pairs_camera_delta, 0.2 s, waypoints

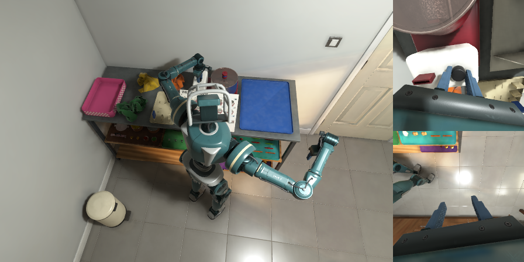R 683 153 1395, 3 52 85, 100 -9 1, 60. L 25 -404 1887, 5 52 85, -49 75 -43, 31. Base. Camera 1578, -4 -52 -85

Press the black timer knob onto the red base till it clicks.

R: position x=+1 y=-2 z=+0 rotation rx=-0.2 ry=+0.3 rz=-0.1 | L: position x=+0 y=+6 z=+10 rotation rx=-0.3 ry=-0.4 rz=+0.8 grip=-31 | base forward=+0 left=+0 turn_left=+0.0
